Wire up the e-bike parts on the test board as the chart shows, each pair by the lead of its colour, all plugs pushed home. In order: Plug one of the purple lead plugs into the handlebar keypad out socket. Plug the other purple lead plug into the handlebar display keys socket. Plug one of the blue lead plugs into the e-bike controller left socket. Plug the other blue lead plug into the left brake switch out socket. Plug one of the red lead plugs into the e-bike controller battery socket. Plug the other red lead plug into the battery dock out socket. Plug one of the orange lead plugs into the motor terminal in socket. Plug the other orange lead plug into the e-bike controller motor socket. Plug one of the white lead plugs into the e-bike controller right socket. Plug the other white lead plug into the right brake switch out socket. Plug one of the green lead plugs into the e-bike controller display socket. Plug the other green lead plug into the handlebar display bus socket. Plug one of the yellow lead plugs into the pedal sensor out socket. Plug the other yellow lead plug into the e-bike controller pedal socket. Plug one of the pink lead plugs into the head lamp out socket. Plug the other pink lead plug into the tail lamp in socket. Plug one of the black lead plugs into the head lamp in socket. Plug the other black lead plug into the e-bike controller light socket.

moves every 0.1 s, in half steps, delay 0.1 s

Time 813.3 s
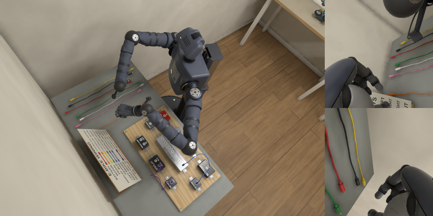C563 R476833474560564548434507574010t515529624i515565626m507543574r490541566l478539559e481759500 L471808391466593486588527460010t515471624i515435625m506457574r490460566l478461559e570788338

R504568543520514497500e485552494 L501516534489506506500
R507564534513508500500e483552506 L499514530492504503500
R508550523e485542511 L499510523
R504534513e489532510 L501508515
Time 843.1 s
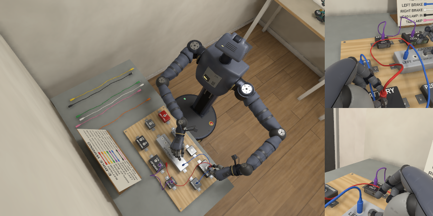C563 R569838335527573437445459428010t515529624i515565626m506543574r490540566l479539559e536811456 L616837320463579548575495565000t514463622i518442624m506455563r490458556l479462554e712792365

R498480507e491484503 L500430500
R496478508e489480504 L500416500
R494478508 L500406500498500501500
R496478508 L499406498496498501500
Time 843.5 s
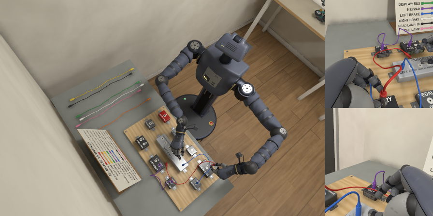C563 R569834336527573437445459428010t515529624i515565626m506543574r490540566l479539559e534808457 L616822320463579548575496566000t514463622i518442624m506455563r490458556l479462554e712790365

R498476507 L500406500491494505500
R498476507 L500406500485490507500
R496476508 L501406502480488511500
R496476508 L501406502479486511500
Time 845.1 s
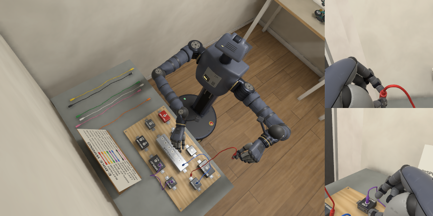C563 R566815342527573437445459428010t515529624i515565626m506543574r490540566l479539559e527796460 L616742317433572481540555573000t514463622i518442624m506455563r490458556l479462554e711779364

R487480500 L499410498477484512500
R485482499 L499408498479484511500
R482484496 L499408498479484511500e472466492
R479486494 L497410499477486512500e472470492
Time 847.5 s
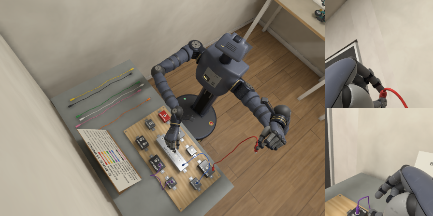C563 R556807339527573437445459428010t515529624i515565626m506543574r490541566l479539559e526790462 L615693313433541439507586550000t513463622i518443624m506455563r490458556l479462554e692763359

hold
hold
hold
hold
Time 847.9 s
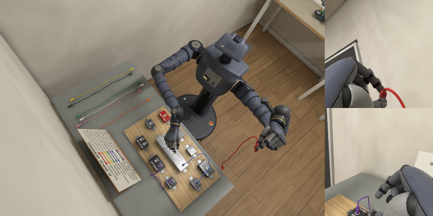C563 R556807339527573437445459428010t515529624i515565626m506543574r490540566l479539559e526790462 L615693313433541439507586550000t513463622i518443624m506455563r490458556l479462554e692763359

hold
hold
hold
hold
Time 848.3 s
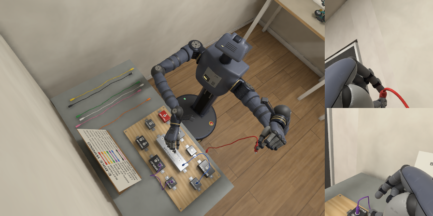C563 R556807339527573437445459428010t515529624i515565626m506543574r490540566l479539559e526790462 L615693313433541439507586550000t513463622i518443624m506455563r490458556l479462554e692763359

hold
hold
hold
hold
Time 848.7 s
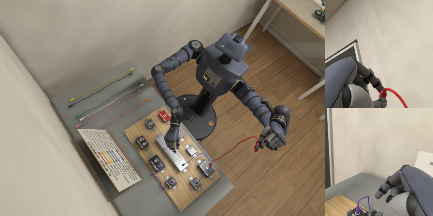C563 R556807339527573437445459428010t515529624i515565626m506543574r490540566l479539559e526790462 L615693313433541439507586550000t513463622i518443624m506455563r490458556l479462554e692763359

hold
hold
hold
hold
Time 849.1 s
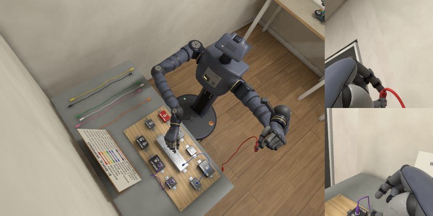C563 R556807339527573437445459428010t515529624i515565626m506543574r490541566l479539559e526790462 L615693313433541439507586550000t513463622i518443624m506455563r490458556l479462554e692763359

hold
hold
hold
hold
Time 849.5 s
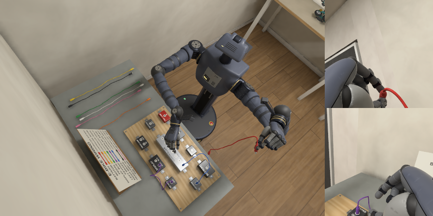C563 R556807339527573437445459428010t515529624i515565626m506543574r490541566l479539559e526790462 L615693313433541439507586550000t513463622i518443624m506455563r490458556l479462554e692763359

hold
hold
hold
hold
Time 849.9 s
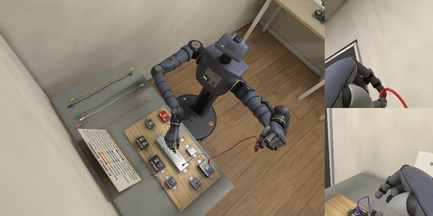C563 R556807339527573437445459428010t515529624i515565626m506543574r490540566l479539559e526790462 L615693313433541439507586550000t513463622i518443624m506455563r490458556l479462554e692763359

hold
hold
hold
hold
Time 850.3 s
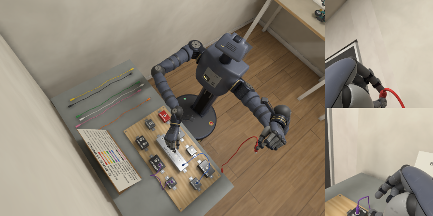C563 R556807339527573437445459428010t515529624i515565626m506543574r490540566l479539559e526790462 L615693313433541439507586550000t513463622i518443624m506455563r490458556l479462554e692763359

hold
hold
hold
hold
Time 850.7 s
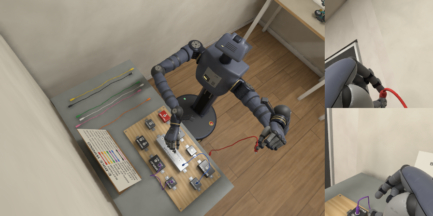C563 R556807339527573437445459428010t515529624i515565626m506543574r490540566l479539559e526790462 L615693313433541439507586550000t513463622i518443624m506455563r490458556l479462554e692763359

hold
hold
hold
hold
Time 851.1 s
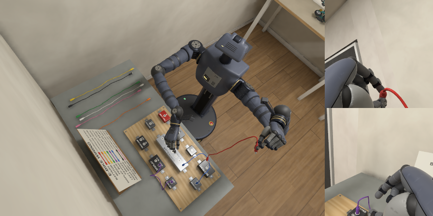C563 R556807339527573437445459428010t515529624i515565626m506543574r490541566l479539559e526790462 L615693313433541439507586550000t513463622i518443624m506455563r490458556l479462554e692763359

hold
hold
hold
hold
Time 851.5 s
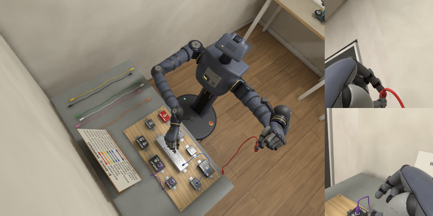C563 R556807339527573437445459428010t515529624i515565626m506543574r490540566l479539559e526790462 L615693313433541439507586550000t513463622i518443624m506455563r490458556l479462554e692763359

hold
hold
hold
hold
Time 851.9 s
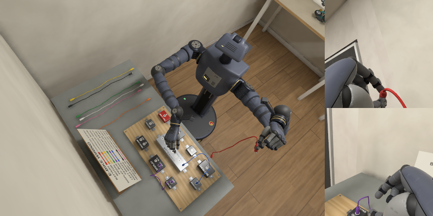C563 R556807339527573437445459428010t515529624i515565626m506543574r490540566l479539559e526790462 L615693313433541439507586550000t513463622i518443624m506455563r490458556l479462554e692763359

hold
hold
hold
hold
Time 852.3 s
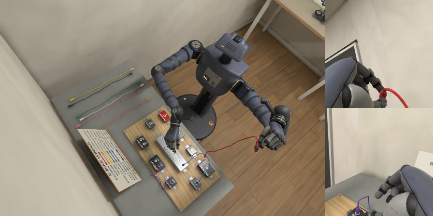C563 R556807339527573437445459428010t515529624i515565626m506543574r490540566l479539559e526790462 L615693313433541439507586550000t513463622i518443624m506455563r490458556l479462554e692763359

hold
hold
hold
hold
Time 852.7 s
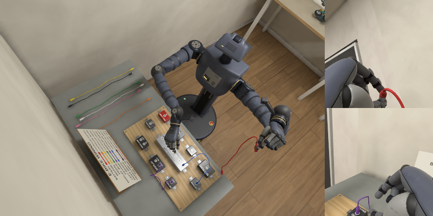C563 R556807339527573437445459428010t515529624i515565626m506543574r490541566l479539559e526790462 L615693313433541439507586550000t513463622i518443624m506455563r490458556l479462554e692763359

hold
hold
hold
hold
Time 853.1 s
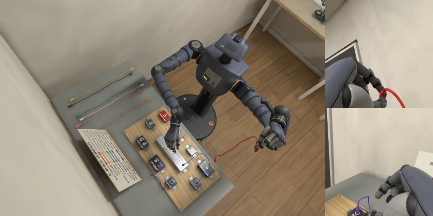C563 R556807339527573437445459428010t515529624i515565626m506543574r490540566l479539559e526790462 L615693313433541439507586550000t513463622i518443624m506455563r490458556l479462554e692763359

hold
hold
hold
hold
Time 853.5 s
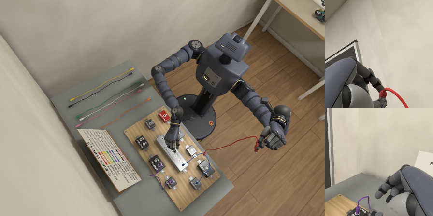C563 R556807339527573437445459428010t515529624i515565626m506543574r490540566l479539559e526790462 L615693313433541439507586550000t513463622i518443624m506455563r490458556l479462554e692763359

hold
hold
hold
hold
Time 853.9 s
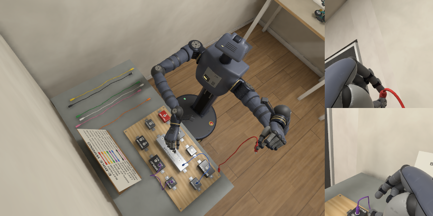C563 R556807339527573437445459428010t515529624i515565626m506543574r490540566l479539559e526790462 L615693313433541439507586550000t513463622i518443624m506455563r490458556l479462554e692763359

hold
hold
hold
hold
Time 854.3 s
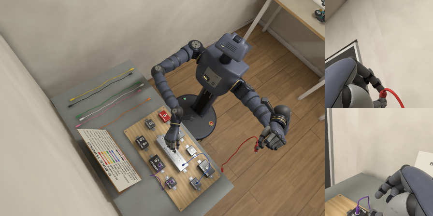C563 R556807339527573437445459428010t515529624i515565626m506543574r490540566l479539559e526790462 L615693313433541439507586550000t513463622i518443624m506455563r490458556l479462554e692763359

hold
hold
hold
hold
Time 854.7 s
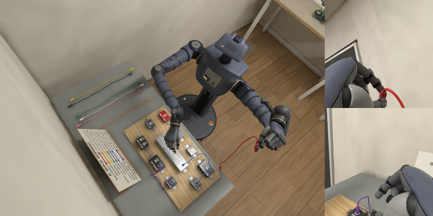C563 R556807339527573437445459428010t515529624i515565626m506543574r490540566l479539559e526790462 L615693313433541439507586550000t513463622i518443624m506455563r490458556l479462554e692763359

hold
hold
hold
hold
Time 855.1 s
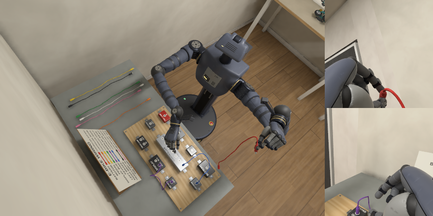C563 R556807339527573437445459428010t515529624i515565626m506543574r490541566l479539559e526790462 L615693313433541439507586550000t513463622i518443624m506455563r490458556l479462554e692763359

hold
hold
hold
hold
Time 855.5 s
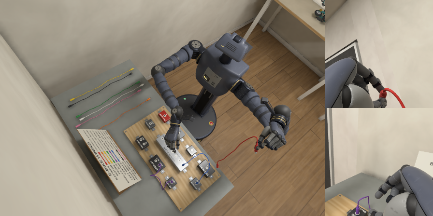C563 R556807339527573437445459428010t515529624i515565626m506543574r490540566l479539559e526790462 L615693313433541439507586550000t513463622i518443624m506455563r490458556l479462554e692763359

hold
hold
hold
hold
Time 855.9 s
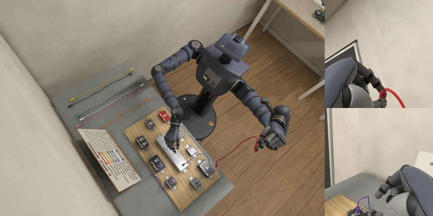C563 R556807339527573437445459428010t515529624i515565626m506543574r490540566l479539559e526790462 L615693313433541439507586550000t513463622i518443624m506455563r490458556l479462554e692763359

hold
hold
hold
hold
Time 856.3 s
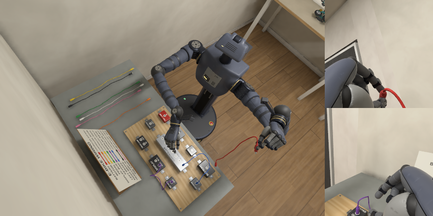C563 R556807339527573437445459428010t515529624i515565626m506543574r490540566l479539559e526790462 L615693313433541439507586550000t513463622i518443624m506455563r490458556l479462554e692763359

hold
hold
hold
hold
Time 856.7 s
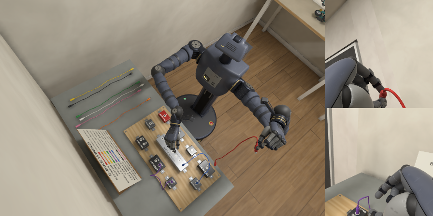C563 R556807339527573437445459428010t515529624i515565626m506543574r490540566l479539559e526790462 L615693313433541439507586550000t513463622i518443624m506455563r490458556l479462554e692763359

hold
hold
hold
hold
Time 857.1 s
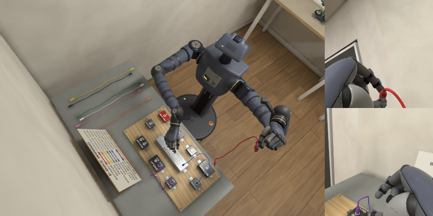C563 R556807339527573437445459428010t515529624i515565626m506543574r490540566l479539559e526790462 L615693313433541439507586550000t513463622i518443624m506455563r490458556l479462554e692763359

hold
hold
hold
hold
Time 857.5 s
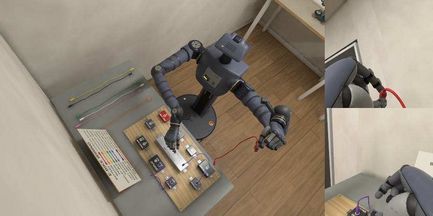C563 R556807339527573437445459428010t515529624i515565626m506543574r490540566l479539559e526790462 L615693313433541439507586550000t513463622i518443624m506455563r490458556l479462554e692763359

hold
hold
hold
hold
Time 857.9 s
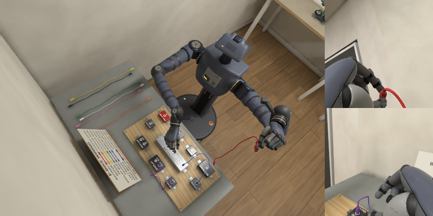C563 R556807339527573437445459428010t515529624i515565626m506543574r490540566l479539559e526790462 L615693313433541439507586550000t513463622i518443624m506455563r490458556l479462554e692763359

Le510494505
Le521486512
Le527482516
Le527480518
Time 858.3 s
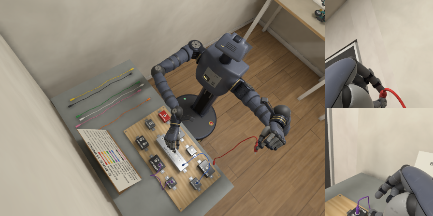C563 R556807339527573437445459428010t515529624i515565626m506543574r490540566l479539559e526790462 L615693313433541439508586550000t513463622i518443624m506455563r490458556l479462554e694762361

Le525478519
Le523480518
Le521482518
Le522480520
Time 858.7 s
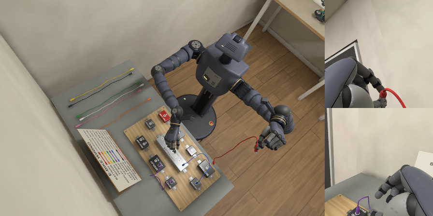C563 R556807339527573437445459428010t515529624i515565626m506543574r490540566l479539559e526790462 L615693313433541439507586550000t513463622i518443624m506455563r490458556l479462554e700757364

Le519480519
Le519482519
Le518478521
Le516476524
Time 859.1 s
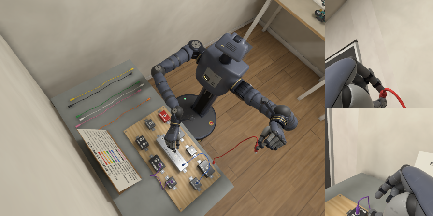C563 R556807339527573437445459428010t515529624i515565626m506543574r490540566l479539559e526790462 L615693313433541439507586550000t513463622i518443624m506455563r490458556l479462554e704753368

Le516476524
Le515476525
Le515474525
Le512476523
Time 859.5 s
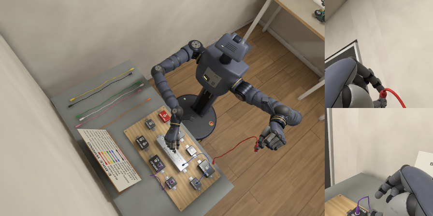C563 R556807339527573437445459428010t515529624i515565626m506543574r490541566l479539559e526790462 L615693313432541439507586550000t513463622i518443624m506455563r490458556l479462554e707748374

hold
hold
hold
hold
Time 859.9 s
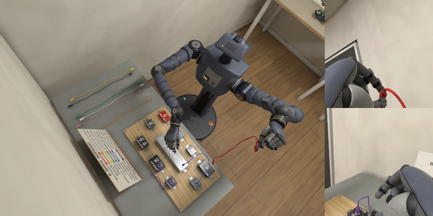C563 R556807339527573437445459428010t515529624i515565626m506543574r490540566l479539559e526790462 L615693313432541439507586550000t513463622i518443624m506455563r490458556l479462554e709745376

R492500513501500502500 L485500511498502501500
R482498529501498504500e479488526 L466500524496506501500e485504488
R471498546502496506500 L445500537494510502500e475510477
R463498554504496507500 L430500544495514504500e467512471
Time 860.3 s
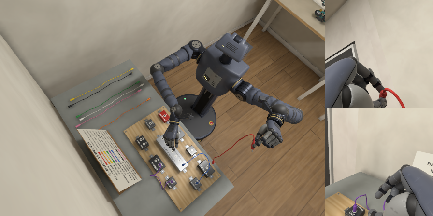C563 R554807343526574438446458427010t515529624i515565626m506543574r490541566l479539559e524789464 L611693317431540440508587548000t513463622i518443624m506455563r490458556l479462554e708745376

R463500559507496508500 L427500546493516504500e460512469
R465500558505496509500 L427502547493514504500e456512470
R465500558505496509500 L429500547494514506500
R465498558505496509500 L427500547496516506500
